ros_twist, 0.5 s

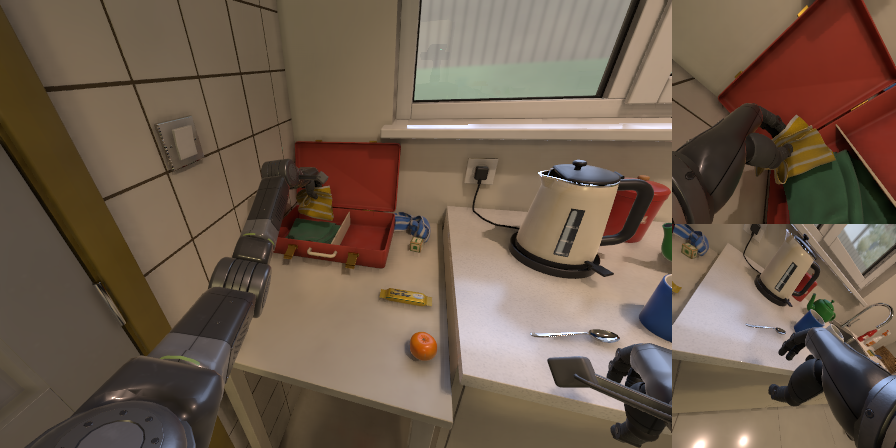R 455 -57 983, 24 1 -97, 97 5 24, 49, tips 15 15 124, 24 79 125, 6 79 125, -10 40 66, -21 39 60. L 649 677 997, 38 18 -91, -82 -40 -42, 0, tips 16 -42 123, 24 -57 125, 6 -57 124, -10 -43 56, -22 -42 51. Base. Head 42 26. Camera 105 64 1356, 62 60 -50, 67 -74 -6

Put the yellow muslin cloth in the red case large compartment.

right_twist: {linear: {x: 0.000, y: 0.000, z: 0.000}, angular: {x: 0.00, y: 0.00, z: 0.00}}
right_gripper: {position: 0.050}
right_thumb: {thumb_x: 0.000, thumb_y: 0.000, thumb_z: 0.000}
right_index: {index_x: 0.000, index_y: 0.000, index_z: 0.000}
right_middle: {middle_x: 0.000, middle_y: 0.000, middle_z: 0.000}
right_ring: {ring_x: 0.000, ring_y: 0.000, ring_z: 0.000}
right_little: {little_x: 0.000, little_y: 0.000, little_z: 0.000}
left_twist: {linear: {x: 0.016, y: 0.029, z: -0.016}, angular: {x: 0.00, y: 0.00, z: 0.00}}
left_gripper: {position: 0.000}
left_thumb: {thumb_x: 0.000, thumb_y: 0.000, thumb_z: 0.000}
left_index: {index_x: 0.000, index_y: 0.000, index_z: 0.000}
left_middle: {middle_x: 0.000, middle_y: 0.000, middle_z: 0.000}
left_ring: {ring_x: 0.000, ring_y: 0.000, ring_z: 0.000}
left_little: {little_x: 0.000, little_y: 0.000, little_z: 0.000}
cmd_vel: {linear: {x: 0.000, y: 0.000}, angular: {z: 0.000}}
head: {pan: 0.00, tilt: 0.00}
